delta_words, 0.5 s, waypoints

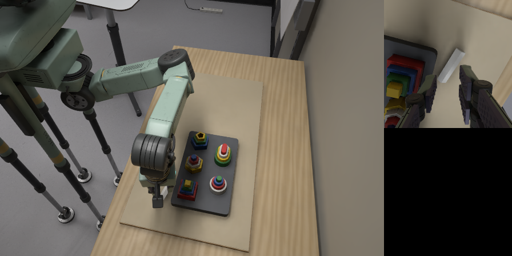R -82 716 347, -1 99 16, -100 0 -6, 28. Base. Camera 820, 0 79 62, 100 0 0

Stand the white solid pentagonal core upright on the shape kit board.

R left 14 down 31 near 5 tipaway 3 cw 28
